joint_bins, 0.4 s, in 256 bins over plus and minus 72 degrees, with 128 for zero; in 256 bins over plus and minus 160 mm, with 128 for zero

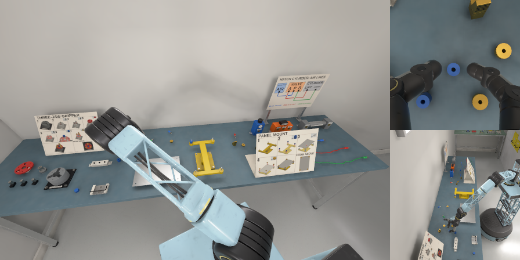R joints -36 63 -18 77 23 14 90, 918 364 54, 49 9 -87, 18 -98 0, 35, tips 0 -31 176, 30 125 157, 0 27 178, -30 125 157. Torso joints 629. Base. Camera 17 170 927, 68 -30 -68, -40 -92 0

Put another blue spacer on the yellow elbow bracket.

129 132 129 126 129 126 128 53 128 127 129 128 130 126 128 132 130 128 129 127 128 128 128 128
